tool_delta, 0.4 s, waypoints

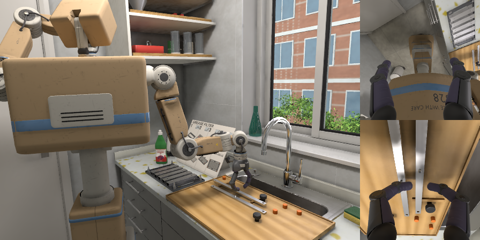R 259 509 1021, 3 100 -4, 83 0 55, 28, tips 0 -23 130, 0 22 131. L -414 48 1150, 0 100 0, 98 0 20, 126, tips 0 75 146, 0 -74 147. Base. Camera 552, -1 17 99, 100 4 0

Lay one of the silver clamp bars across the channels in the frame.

R504499525500500500499t500500500i500500500 L500500500500500500500 B500500500
